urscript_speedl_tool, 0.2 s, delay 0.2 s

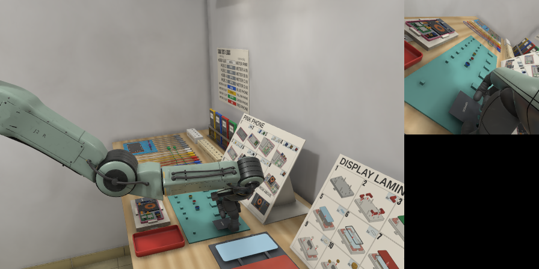R 51 592 934, 0 100 2, -30 -2 95, 28, tips 22 24 130, 22 89 131, 8 53 87, -13 49 78. Camera 603, -2 29 96, 100 5 0

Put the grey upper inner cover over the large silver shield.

speedl(in_tool([0.002, -0.001, -0.036, 0.00, 0.00, 0.00]), a=5)
rq_move(226)
set_thumb([0.001, 0.005, -0.003])
set_index([0.000, 0.000, 0.000])
set_middle([0.000, 0.000, -0.011])
set_ring([0.000, 0.000, -0.009])
